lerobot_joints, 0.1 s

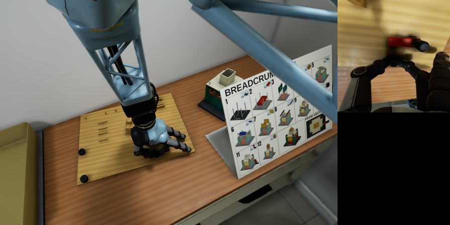R joints -44 51 -24 114 41 25 91, 590 231 32, -1 -5 -100, -20 -98 5, 20, tips 0 -23 175, 30 113 167, 0 20 177, -30 114 166. Torso joints 626. Base. Camera 220 311 653, 62 -25 -74, -45 -89 -8
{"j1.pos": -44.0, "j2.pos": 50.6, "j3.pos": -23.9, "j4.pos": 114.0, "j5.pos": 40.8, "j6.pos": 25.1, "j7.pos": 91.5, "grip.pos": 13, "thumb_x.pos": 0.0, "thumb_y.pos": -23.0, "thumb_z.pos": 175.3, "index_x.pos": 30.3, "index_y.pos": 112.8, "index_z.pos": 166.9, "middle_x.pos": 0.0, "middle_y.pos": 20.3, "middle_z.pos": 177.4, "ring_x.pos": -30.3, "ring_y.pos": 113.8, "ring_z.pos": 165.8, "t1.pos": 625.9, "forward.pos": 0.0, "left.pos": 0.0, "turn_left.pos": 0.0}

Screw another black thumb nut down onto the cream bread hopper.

{"j1.pos": -44.1, "j2.pos": 50.4, "j3.pos": -24.0, "j4.pos": 114.1, "j5.pos": 40.7, "j6.pos": 25.2, "j7.pos": 91.5, "grip.pos": 3, "thumb_x.pos": 0.0, "thumb_y.pos": -13.8, "thumb_z.pos": 172.5, "index_x.pos": 30.3, "index_y.pos": 109.2, "index_z.pos": 169.4, "middle_x.pos": 0.0, "middle_y.pos": 7.3, "middle_z.pos": 172.5, "ring_x.pos": -30.3, "ring_y.pos": 105.8, "ring_z.pos": 170.7, "t1.pos": 626.0, "forward.pos": 0.0, "left.pos": 0.0, "turn_left.pos": 0.0}
